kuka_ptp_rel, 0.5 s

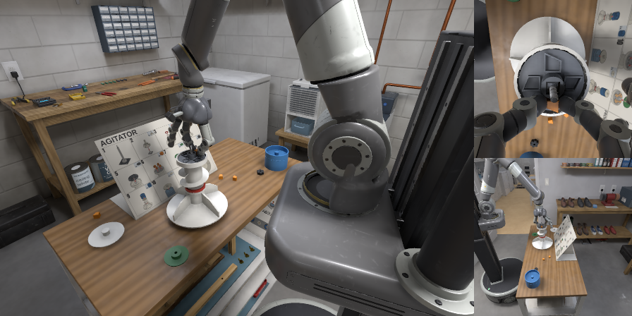R joints 3 17 -25 121 -1 47 -28, 479 -190 246, 6 -2 -100, 94 -32 6, 13, tips 0 -20 175, 30 95 177, 0 16 178, -30 95 176. Torso joints 796. Base. Camera 104 422 605, 31 -81 -49, -94 -35 -1

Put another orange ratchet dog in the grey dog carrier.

GRIP(25.4)
SET_thumb({thumb_x 0.0, thumb_y -5.9, thumb_z 0.3})
SET_index({index_x 0.0, index_y 17.5, index_z -9.6})
SET_middle({middle_x 0.0, middle_y 7.9, middle_z 0.4})
SET_ring({ring_x 0.0, ring_y 19.7, ring_z -10.9})
